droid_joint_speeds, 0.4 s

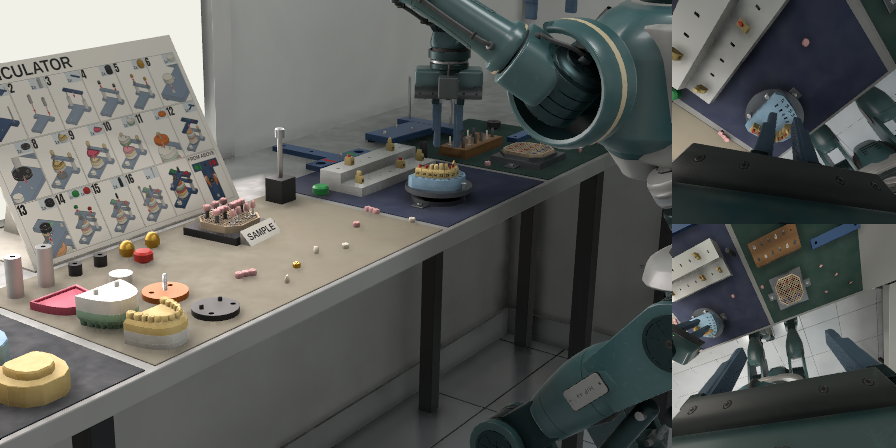R joints 143 39 -103 109 -45 97 -111, 325 -135 291, 0 0 -100, 0 -100 0, 110. L joints 131 33 -122 124 -64 67 25, 346 116 96, 0 0 -100, -78 -63 0, 21. Torso joints 272. Base. Camera -822 1534 553, 67 -67 -31, -70 -71 0

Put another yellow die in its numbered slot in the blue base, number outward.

[0.00, 0.00, 0.00, 0.00, 0.00, 0.00, 0.00, 0.00, -0.34, -0.34, 0.13, -0.88, 0.05, 0.19, -1.05, 0.81, 0.000, 0.000, 0.000, 0.000]
